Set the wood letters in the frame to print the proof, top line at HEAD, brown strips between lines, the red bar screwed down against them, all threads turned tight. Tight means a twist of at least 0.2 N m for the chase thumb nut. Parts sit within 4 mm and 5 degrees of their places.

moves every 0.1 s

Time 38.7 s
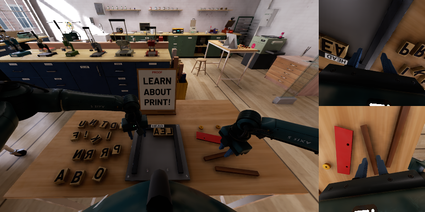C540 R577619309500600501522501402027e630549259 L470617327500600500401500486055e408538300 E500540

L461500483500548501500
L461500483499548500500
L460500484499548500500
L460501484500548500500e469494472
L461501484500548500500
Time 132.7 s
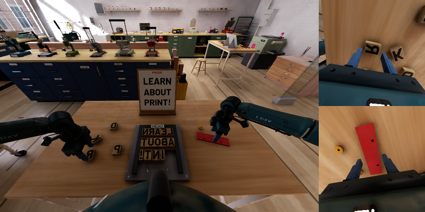C540 R576622334500600501474501403059e621555275 L416622308501600500488500599055e371538256 E500540

L495506501
L499502501
L500500500
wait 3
L501500500
hold
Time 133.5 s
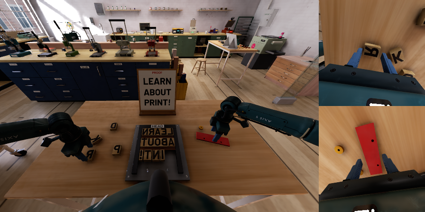C540 R576622334500600501474501403059e621555275 L415623308500600500488500599055e370539255 E500540

hold
hold
L500506499
L500511499
L500512500
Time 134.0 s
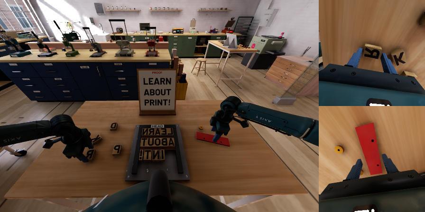C540 R576622334500600501474501403059e621555275 L415626308500600500488500599055e371539256 E500540

L500511500
L500508500
L500505500500500500488
hold
hold
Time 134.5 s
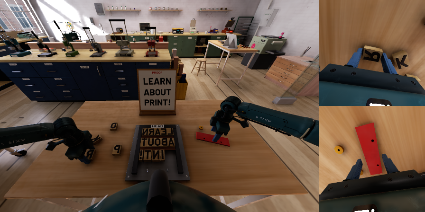C540 R576622334500600501474501403059e621555275 L415629308500600500488500599055e371540257 E500540

hold
hold
hold
L500499500
L500493500500500500494
L501485500
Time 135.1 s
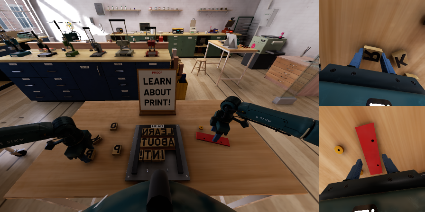C540 R576622334500600501474501403059e621555275 L415627308500600500488500599048e371540257 E500540

L503476500
L509470500
Re500500501 L525472499500501500500e504490510
L542479497
L554487497499502501500
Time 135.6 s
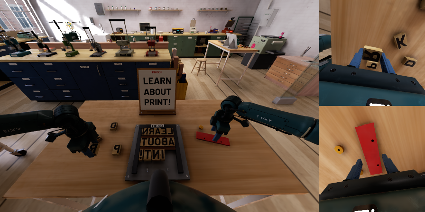C540 R576621334500600501474501403059e621554275 L429613307500600500489499599048e372535260 E500540

L561494497499502500500
L564498497500502499500e534495552
L564500496500502499500
L564500497500502500500
L564500497500502500500
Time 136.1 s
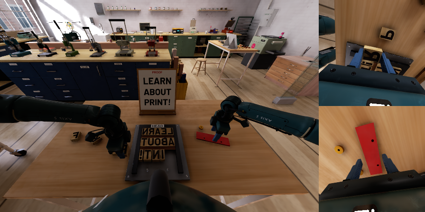C540 R576621334500600501474501403059e621554275 L464612306499600500493500600048e392534289 E500540

L565500497500503499500e554501539
L564500497
L564501497501502499500
L563502496500502499500
L557504497500502500500
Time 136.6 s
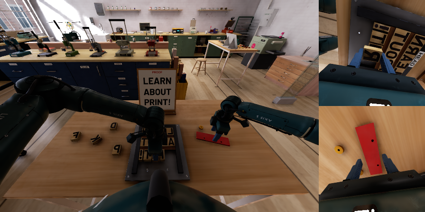C540 R576621334500600501474501403059e621554275 L500613304500600499497501600048e425537306 E500540

L548508497500502500500
L532510499
L516510500501501499500
L505507500
hold
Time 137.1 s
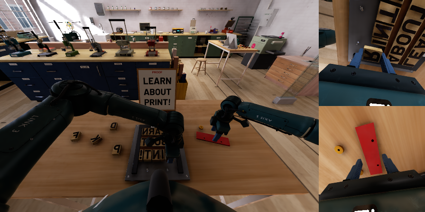C540 R576621334500600501474501403059e621554275 L512617304500600500499500600048e441541308 E500540

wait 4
L499500501
hold
hold
hold
L500507499
